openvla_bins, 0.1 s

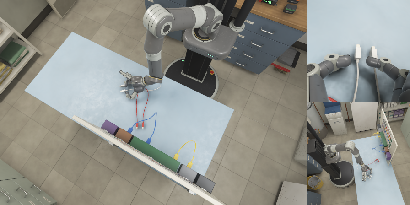R -197 -90 1240, -76 24 61, -17 -97 16, 29, tips 0 -27 158, 30 125 157, 0 25 160, -30 122 159. Base. Camera 1162, -6 -31 -95

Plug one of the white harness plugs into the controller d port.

127 129 130 128 128 128 49 128 128 128 128 128 128 128 128 128 128 128 128 128 128 128
